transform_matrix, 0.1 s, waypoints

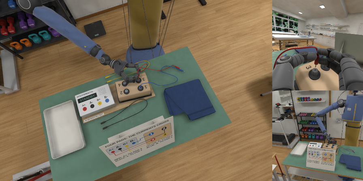R 661 -145 172, 57 82 -1, 82 -56 8, 1, tips 0 -14 158, 15 8 161, -15 12 161. Base. Camera 1032 -166 1047, -30 0 -95, 9 100 -3
matrix: -0.059 0.822 0.566 0.661 0.047 -0.564 0.824 -0.145 0.997 0.076 -0.006 0.172; gripper: 0.001; thumb: 0.000 -0.014 0.158; index: 0.015 0.008 0.161; middle: -0.015 0.012 0.161
base: 0.000 0.000 0.000

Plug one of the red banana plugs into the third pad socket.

matrix: -0.059 0.822 0.566 0.661 0.048 -0.564 0.824 -0.145 0.997 0.076 -0.006 0.164; gripper: 0.000; thumb: 0.000 -0.003 0.151; index: 0.015 -0.004 0.154; middle: -0.015 0.000 0.154
base: 0.000 0.001 0.000
